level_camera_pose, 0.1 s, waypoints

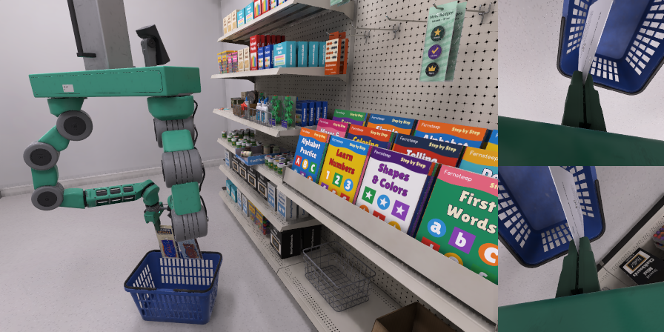R -307 720 1161, 5 94 34, 13 -35 93, 0. L -482 718 1220, 2 99 17, -14 17 -98, 0. Base. Camera 1137, -1 30 95, 100 3 0
R423680540505594534513465593000 L380679555502599517486517402000 B500500500

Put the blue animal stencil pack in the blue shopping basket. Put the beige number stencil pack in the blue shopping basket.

R421699540505594533514466593000 L379698555502599517489517402000
